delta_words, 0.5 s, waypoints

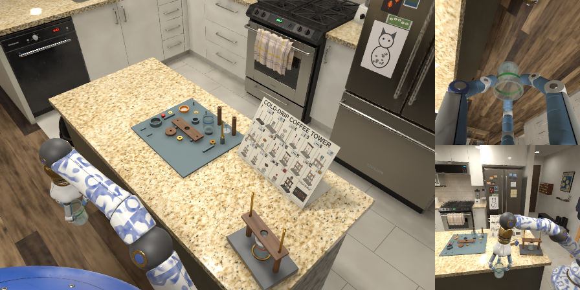R -426 829 623, -14 99 10, -77 -4 -64, 47, tips 0 -30 146, 28 16 146, -27 17 146. Base. Camera 1163, 0 68 73, 100 0 0

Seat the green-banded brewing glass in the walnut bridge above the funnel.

R right 0 close 15t500510497i485493495m514492495 B477436528
